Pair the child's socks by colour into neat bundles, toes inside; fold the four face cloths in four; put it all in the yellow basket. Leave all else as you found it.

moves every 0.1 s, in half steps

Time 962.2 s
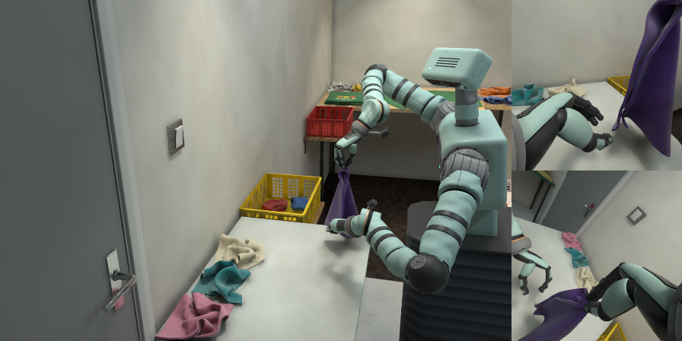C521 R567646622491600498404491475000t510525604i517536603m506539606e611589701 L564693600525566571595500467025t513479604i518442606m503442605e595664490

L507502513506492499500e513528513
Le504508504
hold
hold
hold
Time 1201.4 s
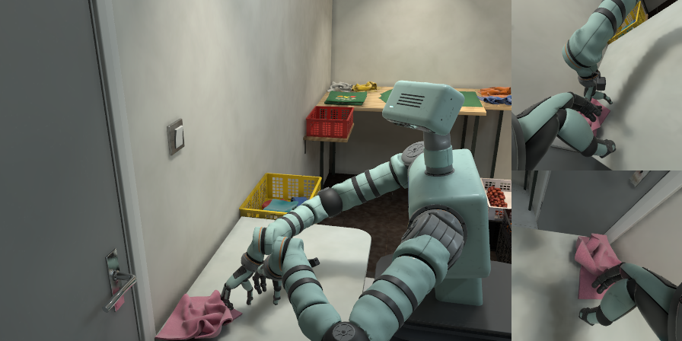C521 R482718540509600502402509480037t512514604i518565605m503564605e554666597 L502690511498600503555504416045t512489604i518432605m503432606e536653420

R498530500
R500516502
R502502502
Ri500500501
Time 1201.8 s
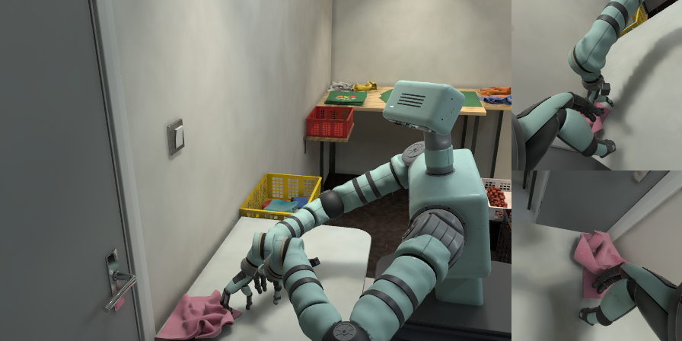C521 R481721540508600502402508480037t512514604i518564605m503564605e554668596 L502690511498600503555504416045t512489604i518432605m503432606e536653420

hold
R504502504
R507502509
R512502517500498500500m501501501
R517502526500494498500
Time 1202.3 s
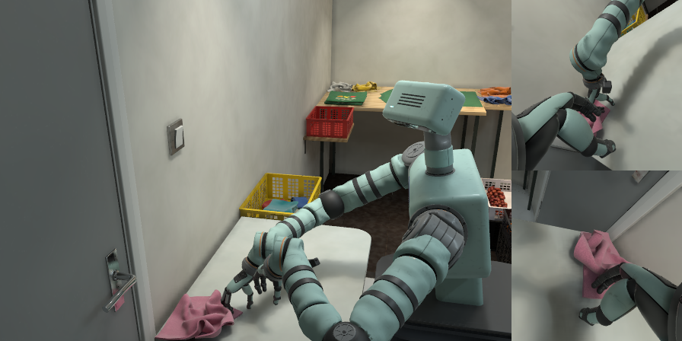C521 R482721541507600501402507480037t512514604i518564606m503564605e555668598 L502690511498600503555504416045t512489604i518432605m503432606e536653420

R521502532500492498500i499500500m500501501
R526502535502492498500
R528502537502492498500
R528502537500492498500
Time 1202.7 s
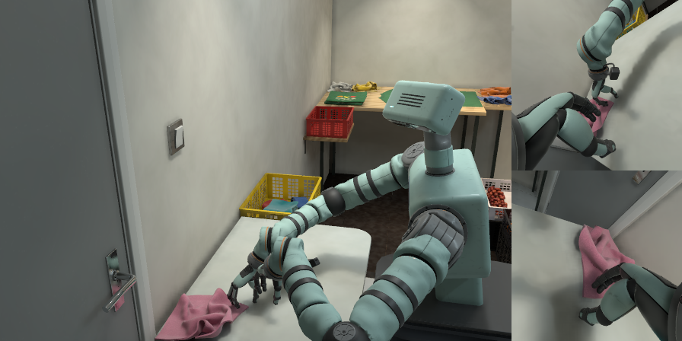C521 R487721548507600502404507474038t512514604i517565606m504565605e558670607 L502690511498600503555504416045t512489604i518432605m503432606e536654420

R530502537500492498500
R530502537500492498500
R530502537500490498500
R532502535502492498500i500499500
